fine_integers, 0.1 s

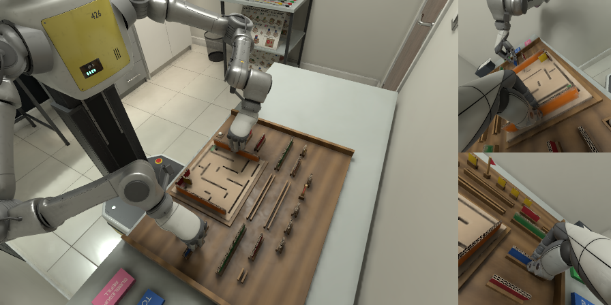R 636 -259 47, 0 0 -100, 100 1 0, 0, tips 17 43 134, 18 59 135, 7 48 74, -11 44 65. L 581 71 58, -3 -3 -100, -5 100 -3, 0, tips 17 -41 133, 18 -58 136, 7 -49 68, -11 -47 60. Base. Camera 865 -427 698, -35 55 -76, 86 50 -3
63603,-25915,4666,-22125,-22288,9,0,1724,4254,13391,1750,5919,13532,696,4756,7413,-1103,4359,6530,58064,7105,5793,816,-31048,467,0,1710,-4138,13338,1825,-5781,13553,713,-4890,6764,-1108,-4699,6024,0,0,0

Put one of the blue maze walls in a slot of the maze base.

63639,-25898,4651,-22124,-22288,17,0,1784,5455,12977,1953,4708,13123,696,4756,7113,-1103,4459,6230,57963,7335,5305,800,-31377,1339,9,1808,-5243,12967,1942,-4663,13030,711,-4858,6813,-1107,-4706,6027,-2,15,1
